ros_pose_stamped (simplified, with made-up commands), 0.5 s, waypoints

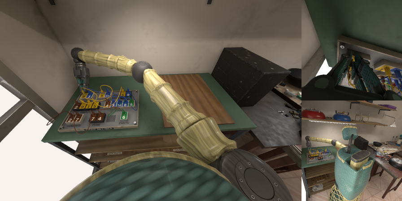R 813 196 68, -56 18 -81, -31 -95 0, 11. Base. Head -22 46. Camera 125 -30 526, 64 -26 -72, -38 -93 0
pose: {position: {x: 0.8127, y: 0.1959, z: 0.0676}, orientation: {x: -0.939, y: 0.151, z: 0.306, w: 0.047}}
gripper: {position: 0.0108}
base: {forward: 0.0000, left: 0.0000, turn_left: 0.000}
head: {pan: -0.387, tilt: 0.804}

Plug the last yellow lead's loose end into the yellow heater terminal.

pose: {position: {x: 0.8119, y: 0.1960, z: 0.0529}, orientation: {x: -0.941, y: 0.152, z: 0.298, w: 0.045}}
gripper: {position: 0.0060}
head: {pan: -0.385, tilt: 0.804}
